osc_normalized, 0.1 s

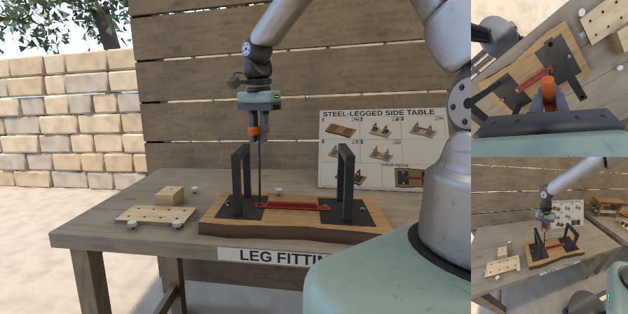R 576 -41 230, 0 1 -100, 94 35 0, 19. Camera -85 379 355, 86 -45 -22, -47 -88 -4

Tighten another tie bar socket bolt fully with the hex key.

[-0.003, 0.000, -0.004, 0.000, 0.001, -0.153, 1.00]
